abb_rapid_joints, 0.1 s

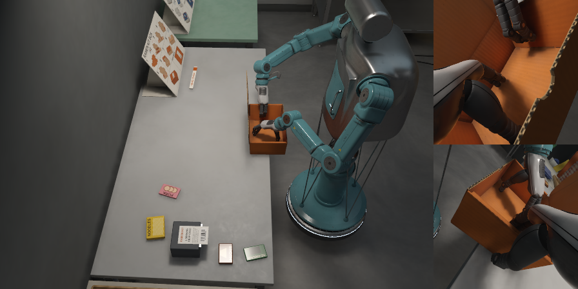R joints 41 37 -56 91 79 -62 -54, 418 -125 38, 0 0 -100, 3 100 0, 38, tips 15 26 124, 21 78 125, 4 79 125. L joints 22 20 -55 105 5 -66 34, 404 33 16, 3 0 -100, -89 45 -3, 96, tips 16 10 123, 21 -106 124, 4 -107 126. Torso joints 367. Base. Camera 575 1351 1485, 4 -65 -76, -100 -3 -2
T_ROB_R: MoveAbsJ [40.6,36.9,-56.1,91.4,78.5,-61.7,-53.7], vmax, fine, tool0;
T_ROB_R: g_MoveTo 38.1;
T_ROB_R: Set_thumb [15.4,25.6,124.4];
T_ROB_R: Set_index [21.1,78.5,125.3];
T_ROB_R: Set_middle [3.8,78.9,125.2];
T_ROB_L: MoveAbsJ [22.3,20.2,-55.5,105.5,4.9,-65.8,33.8], vmax, fine, tool0;
T_ROB_L: g_MoveTo 96.0;
T_ROB_L: Set_thumb [15.5,9.6,122.6];
T_ROB_L: Set_index [21.1,-105.6,124.3];
T_ROB_L: Set_middle [4.1,-106.5,125.6];
Set_torso [366.8];
Set_base [0.0,0.0,0.0];

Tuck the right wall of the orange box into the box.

T_ROB_R: MoveAbsJ [39.9,36.8,-55.6,89.9,80.0,-61.0,-56.1], vmax, fine, tool0;
T_ROB_R: g_MoveTo 34.7;
T_ROB_R: Set_thumb [15.4,28.6,124.4];
T_ROB_R: Set_index [21.0,78.1,125.3];
T_ROB_R: Set_middle [3.8,78.1,125.3];
T_ROB_L: MoveAbsJ [23.0,19.6,-55.7,102.7,7.6,-67.6,32.9], vmax, fine, tool0;
T_ROB_L: g_MoveTo 86.0;
T_ROB_L: Set_thumb [16.3,7.9,123.6];
T_ROB_L: Set_index [21.0,-105.5,124.5];
T_ROB_L: Set_middle [4.0,-88.6,127.6];
